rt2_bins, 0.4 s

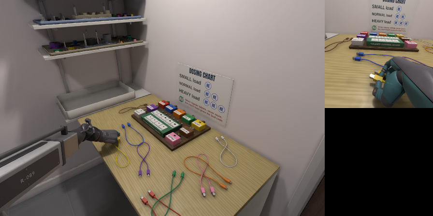R 621 391 23, 25 48 -84, 89 -46 0, 0, tips 17 37 104, 19 59 103, 7 32 76, -8 29 69, -16 30 59. Base. Camera 268 -426 693, 60 63 -49, 72 -70 -3

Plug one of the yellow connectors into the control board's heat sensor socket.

0 128 128 138 128 128 128 255 129 129 126 129 127 127 128 128 126 128 128 126 128 128 127 128 128 128
